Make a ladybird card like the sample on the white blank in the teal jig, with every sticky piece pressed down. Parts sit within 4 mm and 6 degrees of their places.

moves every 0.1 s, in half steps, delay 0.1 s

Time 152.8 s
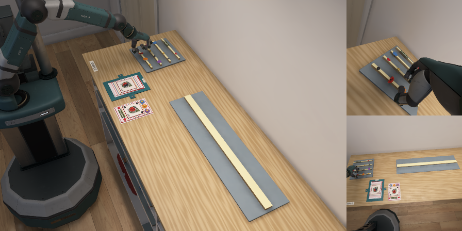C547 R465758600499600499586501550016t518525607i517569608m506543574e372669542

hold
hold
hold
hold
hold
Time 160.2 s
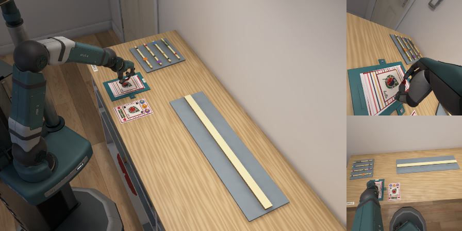C547 R451758543500600500554500584009t518529606i518563608m506544569e399659454

R499500498 B504501507
R499500498
hold
hold
hold
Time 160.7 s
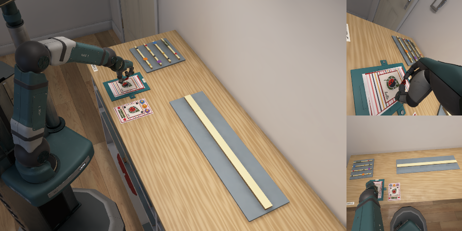C547 R451758543500600500553500585009t518529606i518563608m506544569e399658453

R497518505 B500500500
R496536507500498500500
R496540509
R495532506500498500500
R497526503
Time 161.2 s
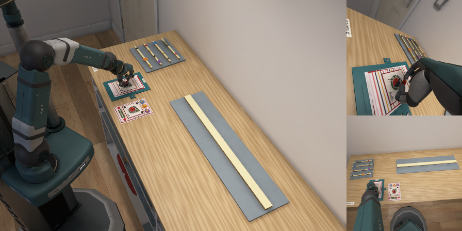C547 R450765545500600500552500585009t518529606i518563608m506544569e401660457

R498522501
R500512500
hold
Ri500499500
Rt500499500i500501500
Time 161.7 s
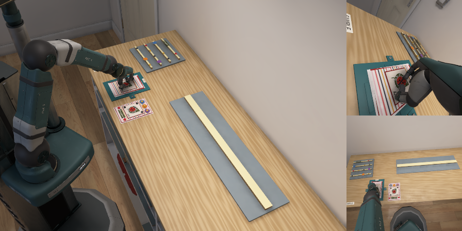C547 R450768545500600500552500585009t518529606i518563608m506544569e402661459

Rt500497500i500503500
Rt500497501
Rt500499500m500500502
Rm500500504
Rm500500504
Rm500500503
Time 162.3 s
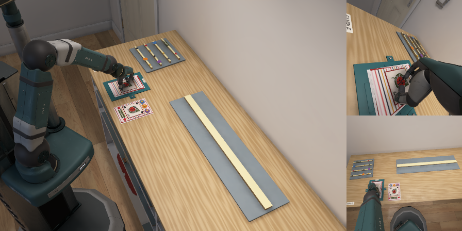C547 R450768545500600500552500585012t518527606i518566608m506543571e402661459

R500498500m500500502
R500496500
hold
hold
hold
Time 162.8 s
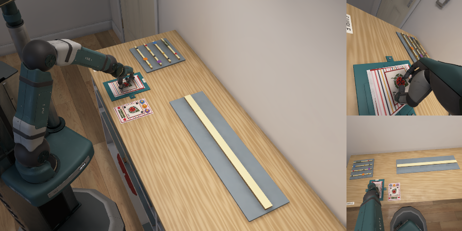C547 R450768545500600500552500585010t518528606i518565607m506543574e402661459

Rt500502499i500498499
Ri500497499m500500498
R499500498t500501500i500499500m500500501
R497500497t500502500i500498500m500500499
R496498495t500504501i500496501m500500501
R496498495i501495500
R496500495t500504500i501495500
R496500495i501495500
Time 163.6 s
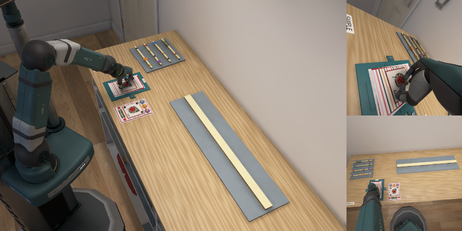C547 R449768544500600500552500585004t518532607i518560608m506543574e401661458

R499502496t500502500i500497500
R499508498t500499500i500499500
R499512498t500500499i500498499m500500499
R499510498t500503500i500499500m500500501
R499508498t500501499i500498499m500501500
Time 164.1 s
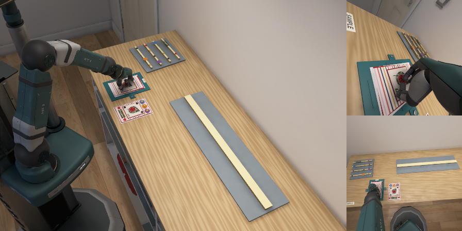C547 R449769544500600500552500585001t518534606i519557607m506543573e402661458

Rm500500498
Ri500499500m500500498
R496506495i500501501m500500499
Rt500500501i499503502m500500502
Ri499503502
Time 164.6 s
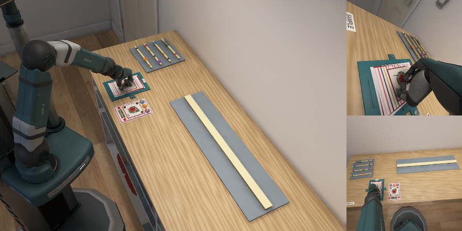C547 R449769543500600501552499585000t518535605i519557606m507543573e402661458

Ri499503502
Ri499503502
Ri499503502
R499500498t500498500i499506502
R499492498498500501500i499507502
R504474505
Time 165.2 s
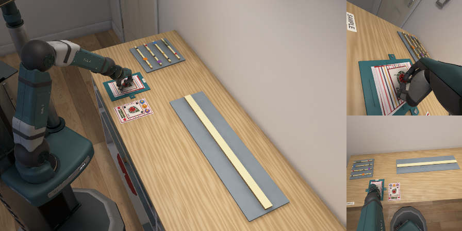C547 R449769543500600500552500585004t518534606i518562608m507543574e401660457

R507452519i499502501
R516452541498498501500t500498500i500499500
R526470569
R534488590500496500500i500499499
R534494596
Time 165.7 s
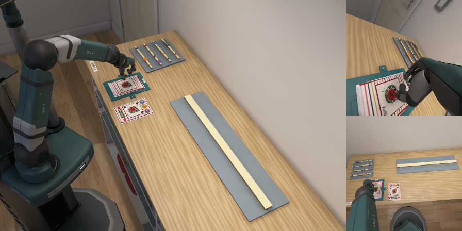C547 R454760557499600499550501586007t517531606i518563608m507543574e404664464

R534494596502496499500
R536496596
R536496594502498499500
R533496592502498499500
R530496583
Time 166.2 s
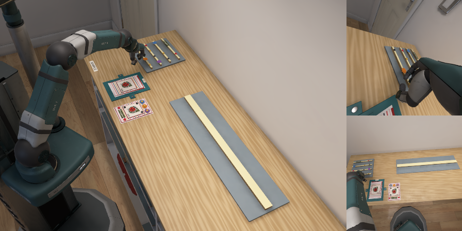C547 R463758582499600499548501588007t517531606i518563608m507543574e412679481

R526498567502498499500
R517498545
R506498521
hold
hold
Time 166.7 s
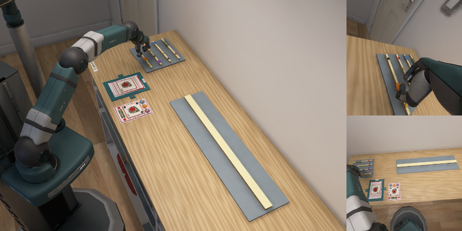C547 R467758592499600499547501588007t517531606i518563608m507543574e416690489

hold
B498500497
B491500487
B482500472
R502500499 B473501458
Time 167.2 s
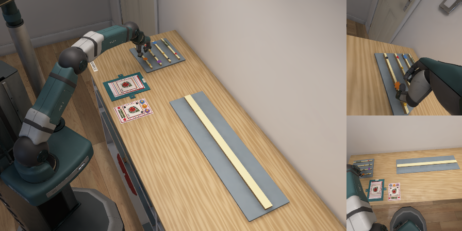C547 R470758590500600500551501586007t517531606i518563608m507543574e415689489

B465502446
R501500498 B458502437
B454503431
R500500500 B452503427
R503500497500500500500 B451503426
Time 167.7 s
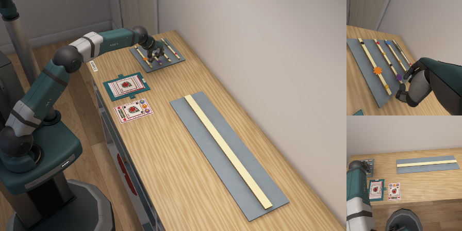C547 R488758576500600500570501572007t517531606i518563608m507543574e410689491

B453503429
B457503433
B462502441
R500500500 B469502454
B478501466
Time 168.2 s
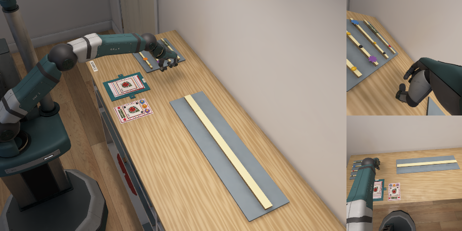C547 R500758560500600500584501554007t517531606i518563608m507543574e405689495

R500500500 B487501480
B493501495
R499498502 B489501503
B477500508
R499500502 B462500512
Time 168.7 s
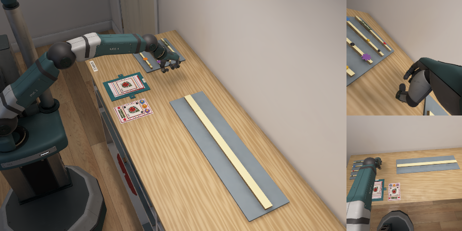C547 R500758563499600500586501551007t517531606i518563608m507543574e402689500

B450500516
B443499518
B440499521
B440499519
B444499517
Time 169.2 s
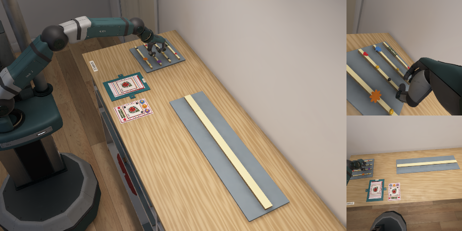C547 R481758599500600500583501556007t517531606i518563608m507543574e387689531

B452499515
B463500511
B477500506
B491500504
hold
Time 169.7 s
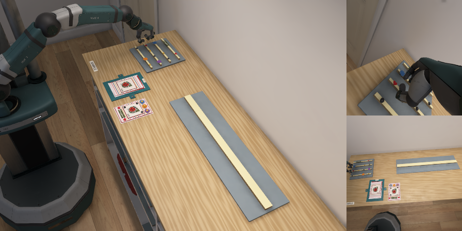C547 R469758620500600499580501560007t517531606i518563608m507543574e378689548

hold
hold
hold
hold
hold
